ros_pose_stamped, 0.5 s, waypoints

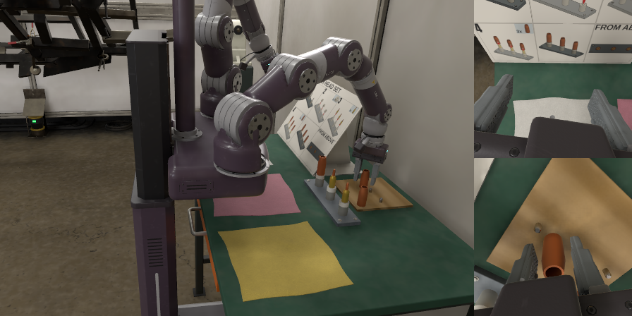R 511 38 860, 0 -1 -100, 76 -65 0, 42. L 295 367 1076, 47 3 -88, -12 -99 -9, 94. Base. Camera -97 -981 1414, 17 90 -41, 99 -16 4
right_pose: {position: {x: 0.5111, y: 0.0377, z: 0.8597}, orientation: {x: 0.908, y: 0.419, z: -0.003, w: 0.002}}
right_gripper: {position: 0.0423}
left_pose: {position: {x: 0.2952, y: 0.3669, z: 1.0764}, orientation: {x: -0.968, y: 0.068, z: -0.241, w: 0.031}}
left_gripper: {position: 0.0940}
base: {forward: 0.0000, left: 0.0000, turn_left: 0.000}

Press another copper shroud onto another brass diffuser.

right_pose: {position: {x: 0.5111, y: 0.0377, z: 0.8597}, orientation: {x: 0.908, y: 0.420, z: -0.004, w: 0.001}}
right_gripper: {position: 0.0000}
left_pose: {position: {x: 0.2959, y: 0.3661, z: 1.0768}, orientation: {x: -0.968, y: 0.068, z: -0.241, w: 0.031}}
